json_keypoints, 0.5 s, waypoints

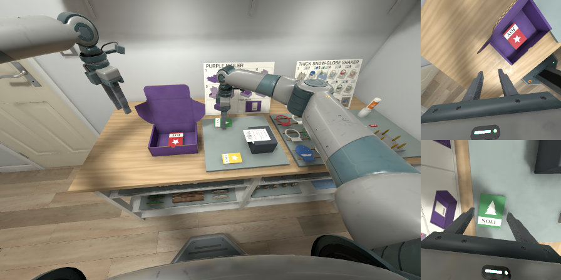R 750 -141 845, 0 0 -100, -99 15 0, 96. L 645 304 1036, 0 0 -100, -62 -79 0, 44. Base. Head -6 49. Camera 135 -7 1387, 65 -6 -76, -10 -100 0
{"right": {"points": [750.7, -140.8, 965.3, 807.8, -150.0, 845.2, 692.8, -132.3, 845.5]}, "left": {"points": [645.5, 304.1, 1156.1, 625.6, 278.5, 1036.2, 665.0, 328.9, 1036.0]}, "base": [0.0, 0.0, 0.000], "head": [-0.098, 0.851]}

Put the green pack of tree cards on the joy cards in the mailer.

{"right": {"points": [750.4, -140.8, 949.4, 807.7, -149.8, 829.2, 692.5, -132.8, 829.5]}, "left": {"points": [645.3, 304.0, 1156.1, 625.4, 278.6, 1036.2, 664.8, 329.0, 1036.0]}, "head": [-0.095, 0.850]}
